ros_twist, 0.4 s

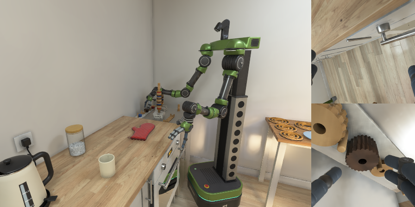R 649 -515 919, 39 12 -91, -28 96 0, 61, tips 0 -40 145, 12 38 147, -12 38 147. L 583 464 982, 61 29 -74, -66 -32 -68, 126, tips 0 75 145, 12 -74 147, -12 -74 147. Base. Camera 894 1369 1513, -18 -94 -28, -98 19 -1

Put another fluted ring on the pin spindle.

right_twist: {linear: {x: 0.002, y: -0.002, z: -0.030}, angular: {x: 0.00, y: 0.00, z: 0.00}}
right_gripper: {position: 0.056}
right_thumb: {thumb_x: 0.000, thumb_y: 0.011, thumb_z: 0.000}
right_index: {index_x: 0.000, index_y: -0.011, index_z: 0.000}
right_middle: {middle_x: 0.000, middle_y: -0.011, middle_z: 0.000}
left_twist: {linear: {x: 0.000, y: 0.000, z: 0.000}, angular: {x: 0.00, y: 0.00, z: 0.00}}
left_gripper: {position: 0.126}
left_thumb: {thumb_x: 0.000, thumb_y: 0.000, thumb_z: 0.000}
left_index: {index_x: 0.000, index_y: 0.000, index_z: 0.000}
left_middle: {middle_x: 0.000, middle_y: 0.000, middle_z: 0.000}
cmd_vel: {linear: {x: 0.000, y: 0.000}, angular: {z: 0.000}}
